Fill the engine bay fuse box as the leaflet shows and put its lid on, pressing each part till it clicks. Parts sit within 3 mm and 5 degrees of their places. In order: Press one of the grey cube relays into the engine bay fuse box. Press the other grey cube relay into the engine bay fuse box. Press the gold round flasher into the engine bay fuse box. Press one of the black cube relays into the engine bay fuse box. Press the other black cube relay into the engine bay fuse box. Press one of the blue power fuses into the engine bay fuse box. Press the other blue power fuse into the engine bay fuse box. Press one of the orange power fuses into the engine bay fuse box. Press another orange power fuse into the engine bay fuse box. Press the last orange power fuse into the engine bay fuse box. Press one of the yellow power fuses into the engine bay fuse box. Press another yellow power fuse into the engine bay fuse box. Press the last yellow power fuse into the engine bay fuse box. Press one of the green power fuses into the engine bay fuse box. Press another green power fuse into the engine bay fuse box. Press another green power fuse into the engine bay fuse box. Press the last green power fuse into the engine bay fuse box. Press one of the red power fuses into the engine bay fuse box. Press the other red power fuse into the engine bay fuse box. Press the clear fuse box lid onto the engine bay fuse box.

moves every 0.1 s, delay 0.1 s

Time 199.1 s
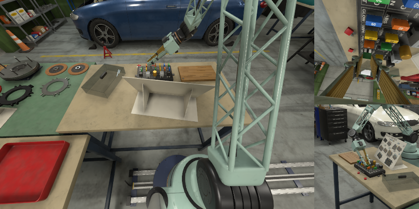C554 R488621442425566497504500400028e551481362

R503503500
R505502500
R508500500
R510500500
R511500500
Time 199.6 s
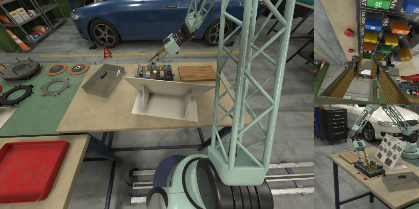C554 R490622442424565497504500400029e553481362

R510501500500500498490
R508502501
R505503501
R503505501
R503507500
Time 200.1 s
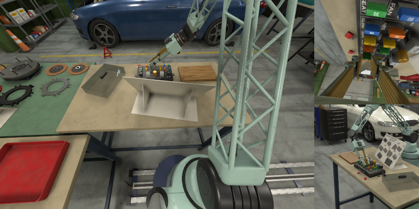C554 R492622442424565497504500400028e554482363

R502510500
R501512500
R501512500
hold
hold
